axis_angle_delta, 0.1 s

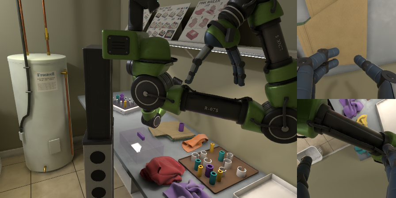R 233 -343 1480, 0 0 -100, 100 0 0, 126, tips 0 -75 146, 12 74 147, -12 74 147. L 379 575 1036, 0 0 -100, -3 100 0, 27, tips 0 22 145, 12 -22 146, -12 -21 146. Base. Camera -27 -843 1590, 14 94 -32, 99 -14 5

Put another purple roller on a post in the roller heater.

right position: 0.0 0.0 0.0; rotation: -0.12 -0.99 0.04 0.1
left position: 0.7 -1.0 -0.7; rotation: 0.00 0.11 0.99 0.5; gripper: 3.4; thumb: 0.0 0.5 0.0; index: 0.0 -0.5 0.0; middle: 0.0 -0.5 0.0
base: 0.0 0.0 0.0
